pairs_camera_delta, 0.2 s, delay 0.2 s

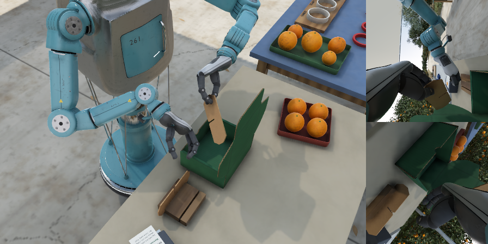R -2 103 1059, 10 94 -33, 94 2 35, 32, tips 15 23 125, 23 70 125, 6 70 126. L 86 -69 1048, 6 100 -4, 88 -3 47, 0, tips 15 -39 124, 23 -53 125, 6 -52 125. Base. Camera 1812, 1 -66 -75

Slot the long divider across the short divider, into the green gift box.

R: position x=-13 y=+23 z=-12 rotation rx=+15.3 ry=+8.4 rz=+2.6 grip=+1 thumb thumb_x=+0 thumb_y=+0 thumb_z=+0 index index_x=+0 index_y=+0 index_z=+0 middle middle_x=+0 middle_y=+0 middle_z=+0 | L: position x=-13 y=-11 z=+14 rotation rx=-4.1 ry=+2.8 rz=-15.4 thumb thumb_x=+2 thumb_y=-12 thumb_z=-4 index index_x=-2 index_y=+7 index_z=-3 middle middle_x=-1 middle_y=+7 middle_z=-3
